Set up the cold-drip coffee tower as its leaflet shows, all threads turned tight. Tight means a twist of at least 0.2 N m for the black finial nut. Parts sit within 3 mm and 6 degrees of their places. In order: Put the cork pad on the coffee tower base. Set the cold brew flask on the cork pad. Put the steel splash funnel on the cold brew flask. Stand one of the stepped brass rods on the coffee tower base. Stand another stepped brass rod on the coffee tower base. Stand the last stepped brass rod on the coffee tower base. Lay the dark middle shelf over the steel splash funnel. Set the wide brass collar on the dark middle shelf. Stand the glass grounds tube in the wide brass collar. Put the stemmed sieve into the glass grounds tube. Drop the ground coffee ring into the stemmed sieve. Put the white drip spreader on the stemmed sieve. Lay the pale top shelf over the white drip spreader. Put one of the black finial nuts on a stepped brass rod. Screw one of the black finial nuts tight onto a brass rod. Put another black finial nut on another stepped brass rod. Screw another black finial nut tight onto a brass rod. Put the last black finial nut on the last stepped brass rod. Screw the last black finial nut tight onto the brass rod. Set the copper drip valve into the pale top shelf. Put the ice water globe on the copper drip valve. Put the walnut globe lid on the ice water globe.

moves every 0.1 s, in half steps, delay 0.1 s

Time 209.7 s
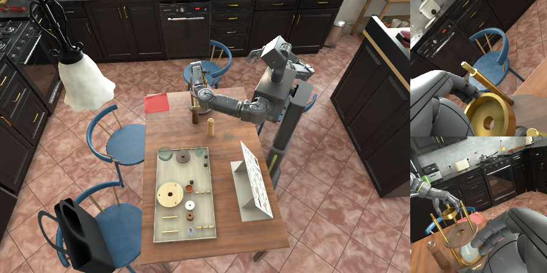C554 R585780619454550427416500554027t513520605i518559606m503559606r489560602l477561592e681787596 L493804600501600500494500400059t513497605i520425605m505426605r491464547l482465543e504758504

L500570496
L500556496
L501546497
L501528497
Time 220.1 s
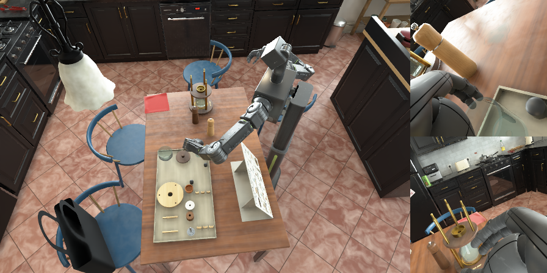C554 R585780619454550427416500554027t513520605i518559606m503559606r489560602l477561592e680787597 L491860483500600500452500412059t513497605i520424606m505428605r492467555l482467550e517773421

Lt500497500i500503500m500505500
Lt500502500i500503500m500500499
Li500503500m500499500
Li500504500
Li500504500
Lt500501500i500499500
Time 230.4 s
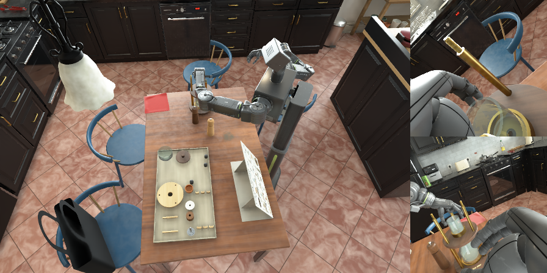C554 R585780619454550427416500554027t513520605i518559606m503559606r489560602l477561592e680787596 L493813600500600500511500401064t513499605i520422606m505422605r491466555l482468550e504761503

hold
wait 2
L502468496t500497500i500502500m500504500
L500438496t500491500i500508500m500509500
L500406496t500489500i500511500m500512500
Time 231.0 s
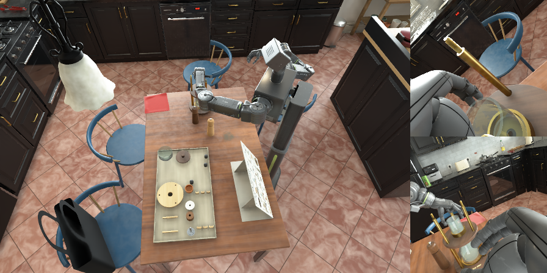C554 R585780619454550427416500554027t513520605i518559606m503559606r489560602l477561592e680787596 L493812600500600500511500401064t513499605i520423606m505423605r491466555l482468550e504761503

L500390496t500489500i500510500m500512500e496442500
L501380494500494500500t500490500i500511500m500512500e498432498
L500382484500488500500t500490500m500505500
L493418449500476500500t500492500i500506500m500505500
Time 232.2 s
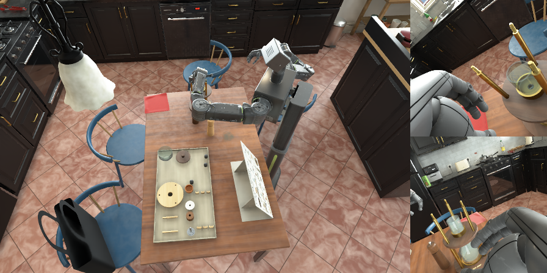C554 R585781619454550427416500554027t513520605i518559606m503559606r489560602l477561592e680788596 L486790565499600502548502412023t513478605i520443605m505443605r491466556l482468550e496745468

L478538365498466498500
L478538365498466498500
L478538365498466498500e536514393
L478536365498466500500e542514395
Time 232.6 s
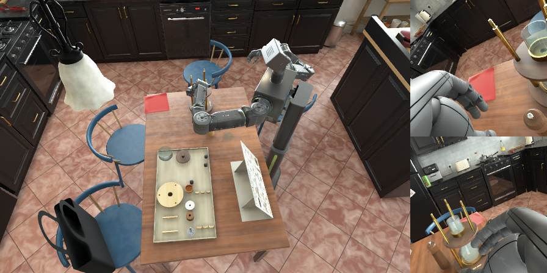C554 R585780619454550427416500554027t513520605i518559606m503559606r489560602l477561592e680788597 L482796543499600501564501424023t513479605i520443605m505443605r491466556l482468550e499749448

L480536368498466500500e550512398
L480538368498466500500e555512403
L478538367500466500500
L480536368500466500500
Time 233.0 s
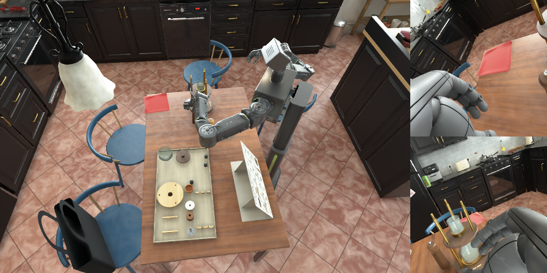C554 R585780619454550427416500554027t513520605i518559606m503559606r489560602l477561592e680787596 L478802520499600501579501438023t513479605i520443605m505443605r491466556l482468550e507751430

L482536368498464498500
L484534368498464498500
L486534368498464500500
L490534369500466500500
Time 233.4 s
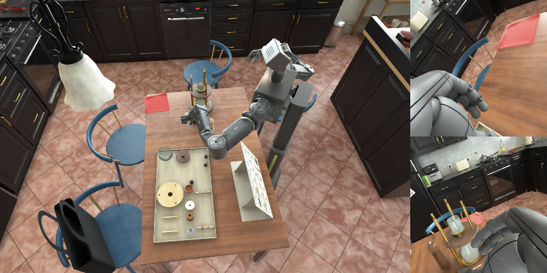C554 R585780619454550427416500554027t513520605i518559606m503559606r489560602l477561592e680787597 L473808497500600501590501457023t513479605i520443605m505443605r491466556l482468550e519753415

L492534367498466500500
L496534367498466500500
L498534367498466500500
L502536368500466500500
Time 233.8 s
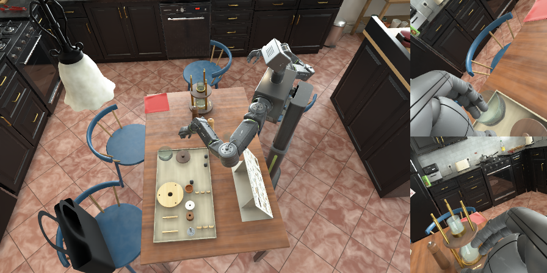C554 R585780619454550427416500554027t513520605i518559606m503559606r489560602l477561592e680787597 L471814474500600501597501476023t513479605i520443605m505443605r491466556l482468550e532753404

Re500500500 L504536368500464500500e571496467
L506534368500464500500
L508534368498464500500
L512534369498466500500
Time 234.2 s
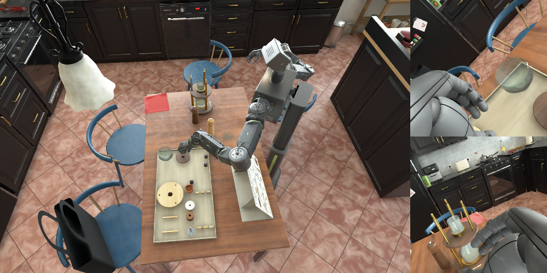C554 R585780619454550427416500554027t513520605i518559606m503559606r489560602l477561592e680787597 L471821451500600501600500497023t513479605i520443605m505443605r491466556l482468550e545752398

L514534369498466500500
L514534369500466500500
L514534369500466500500e539498490
L514534369498466500500e535502491
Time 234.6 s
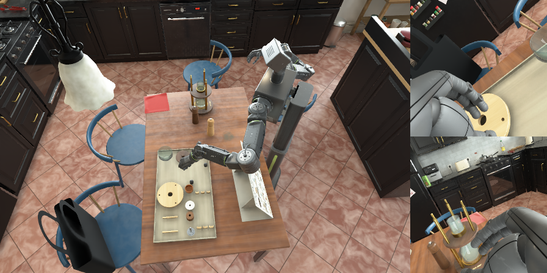C554 R585780619454550427416500554027t513520605i518559606m503559606r489560602l477561592e680787597 L473827428500600501598500518023t513479605i520443605m505443605r491466556l482468550e554750395

L514534369498466500500
L514534369498466500500
L514534369498464500500
L514534371498464500500
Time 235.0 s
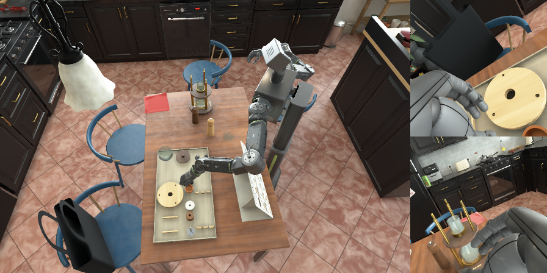C554 R585780619454550427416500554027t513520605i518559606m503559606r489560602l477561592e680787596 L475833405500600501593500537023t513479605i520443605m505443605r491466556l482468550e559750394

L514532371498466502500
L514534371500466502500
L514534369498466500500e473514508
L514534371498466500500
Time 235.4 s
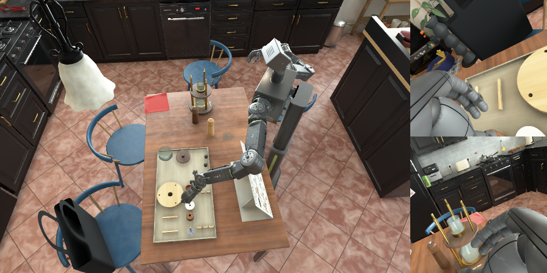C554 R585780619454550427416500554027t513520605i518559606m503559606r489560602l477561592e680787596 L477839382500600501583500556023t513479605i520443605m505443605r491466556l482468550e557750394

L512532373498466500500
L511528385498468500500e432512520
L510524398498472500500e421512525
L505518422498478500500e429514528
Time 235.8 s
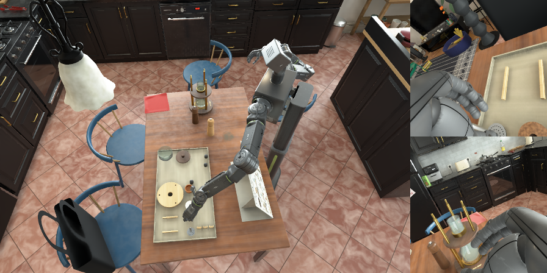C554 R585780619454550427416500554027t513520605i518559606m503559606r489560602l477561592e680788597 L480846359500600501570499571023t513479605i520443605m505443605r491466556l482468550e549753397

L501512442498484502500e443518525
L499506466
hold
hold
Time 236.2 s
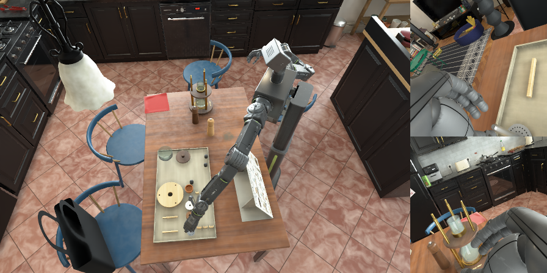C554 R585780619454550427416500554027t513520605i518559606m503559606r489560602l477561592e680787596 L480848348499600501562500578023t513479605i520443605m505443605r491466556l482468550e539755401

hold
hold
hold
hold
L502516502500500498500
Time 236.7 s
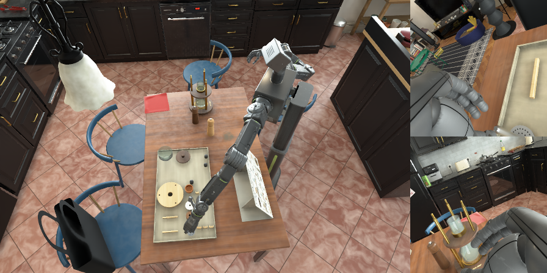C554 R585780619454550427416500554027t513520605i518559606m503559606r489560602l477561592e680787596 L480848347499600500562500579023t513479605i520443605m505443605r491466556l482468550e538756401

L502532502
L502540502
L500536502
Re500502500 L502524500e487524511
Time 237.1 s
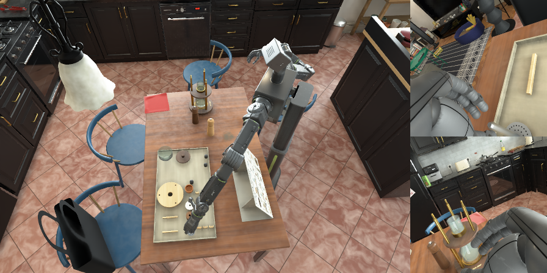C554 R585780619454550427416500554027t513520605i518559606m503559606r489560602l477561592e680787596 L480853348500600500562500579023t513479605i520443605m505443605r491466556l482468550e534758404

hold
hold
hold
hold
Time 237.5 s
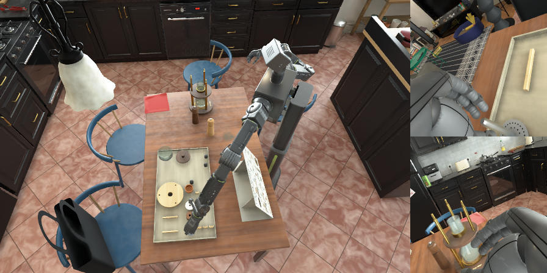C554 R585780619454550427416500554027t513520605i518559606m503559606r489560602l477561592e680787597 L480856348500600500562500579023t513479605i520443605m505443605r491466556l482468550e533761405

Lt500496500i500503500m500503500
Lt500494500i500505500m500505500
Li500505500m500505500
Lt500495500i500505500m500506500
Lt500495500i500505500m500506500
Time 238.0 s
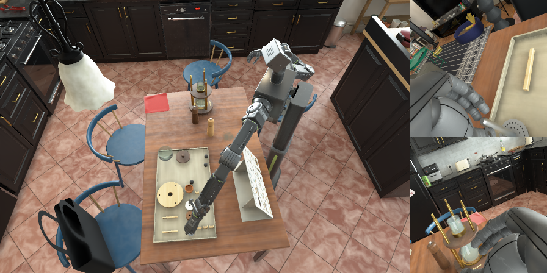C554 R585780619454550427416500554027t513520605i518559606m503559606r489560602l477561592e680787596 L480856348500600500562500579014t513474605i520447605m505447605r491466556l482468550e533762405

Lt500495500i500505500m500506500
Lt499495500i500505500m500506500
Li500506500m500506500
Lt500496499i500502499m500502499
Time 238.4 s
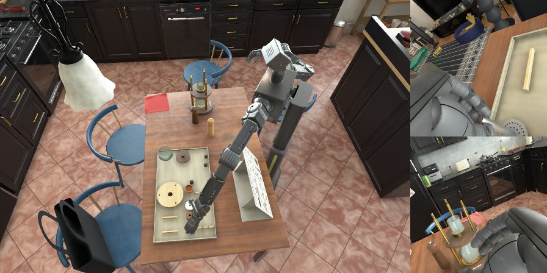C554 R585780619454550427416500554027t513520605i518559606m503559606r489560602l477561592e680787596 L480856348500600500562500579005t513470605i520452606m505454606r491466556l482468550e533762405

Lt501491496i499503498m500502497r500500498l501499498
Lt502489496m499502497
Lt501489496i499505498m499505497r500500497
Lt501491497l501500498
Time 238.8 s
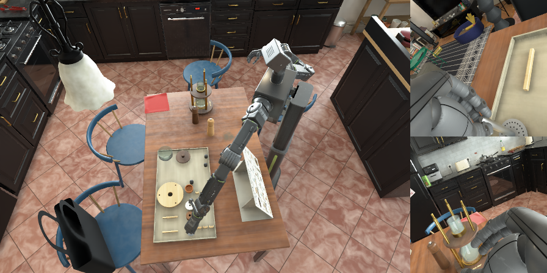C554 R585780619454550427416500554027t513520605i518559606m503559606r489560602l477561592e680787596 L480856348500600500562500579003t513468604i520453605m506454605r491466554l482467549e533762405

Li498507498m500505499r500500498
Lt501491498m500503500r500500498l500500498
hold
Lt501490497i498508497m501500500r500500498l500500498
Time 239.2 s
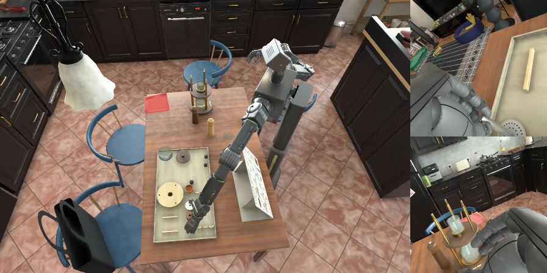C554 R585780619454550427416500554027t513520605i518559606m503559606r489560602l477561592e680787596 L480856348500600500562500579000t513467604i520452606m505458604r491466552l482467547e533762405

Lr500500498
L500486502i498509497r500500498l500499498
L500464502500502500500m500501499r500499498
L499438512500508500500i498508497r500499498l500499498
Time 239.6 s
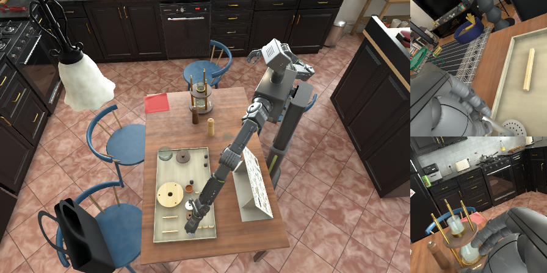C554 R585780619454550427416500554027t513520605i518559606m503559606r489560602l477561592e680787596 L480855348500600500562500579000t513467604i520452606m506458605r492466550l482467545e533761405

L497418532500520500500t501492497m499500500
L488414561500530500500t501491497i498510497m500501500r500499499l500499499e586436460
L479426594500538502500t502490496i498510496m500501500r500499499
L473440620500540502500t502489496i498511496m500502499
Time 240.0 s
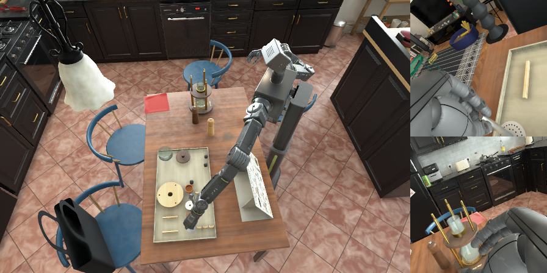C554 R585780619454550427416500554027t513520605i518559606m503559606r489560602l477561592e680787597 L479844352501600500569499573000t513467604i520452606m505457604r492465548l482465543e543751399

L468450632502540502500r500499499
L467454636502540500500
L469456636504540500500
L471456634502540500500
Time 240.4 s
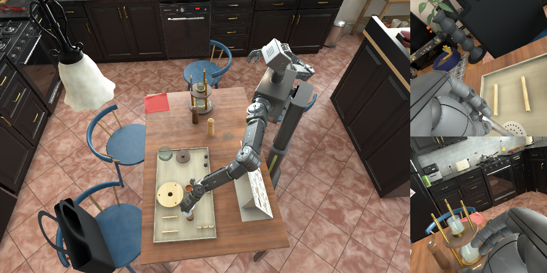C554 R585780619454550427416500554027t513520605i518559606m503559606r489560602l477561592e680787596 L474835373500600500584500555000t513467604i521453606m505458604r492464547l481465543e553745396

L471456634502538500500
L469458634502538498500e500500500
L469458634504538498500
L469458634504540498500
